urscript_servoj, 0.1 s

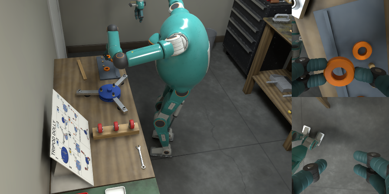R joints 70 96 -41 131 -69 96 -62, 307 -310 210, 0 0 -100, 47 -88 0, 40, tips 0 -29 145, 12 28 146, -12 28 146. L joints 77 46 -59 107 -97 98 79, 420 106 86, 0 0 -100, 100 8 0, 34, tips 0 26 129, 12 -25 130, -12 -26 130. Torso joints 484. Base. Camera 46 1694 1187, 6 -75 -66, -99 -13 5
servoj([1.2222, 1.6815, -0.7188, 2.2817, -1.2039, 1.6677, -1.0851]) # right
rq_move(175) # right
set_thumb([0.000, -0.029, 0.145]) # right
set_index([0.012, 0.028, 0.146]) # right
set_middle([-0.012, 0.028, 0.146]) # right
servoj([1.3382, 0.8045, -1.0263, 1.8679, -1.6988, 1.7153, 1.3712]) # left
rq_move(187) # left
set_thumb([0.000, 0.026, 0.129]) # left
set_index([0.012, -0.025, 0.130]) # left
set_middle([-0.012, -0.026, 0.130]) # left
set_torso([0.484])
set_base([0.000, 0.000, 0.0000])

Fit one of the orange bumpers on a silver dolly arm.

servoj([1.2239, 1.6823, -0.7176, 2.2828, -1.2033, 1.6689, -1.0840]) # right
set_index([0.012, 0.027, 0.146]) # right
servoj([1.2735, 0.9347, -1.0011, 2.0691, -1.6584, 1.7126, 1.4458]) # left
rq_move(216) # left
set_thumb([0.000, 0.021, 0.128]) # left
set_index([0.012, -0.021, 0.129]) # left
set_middle([-0.012, -0.021, 0.128]) # left
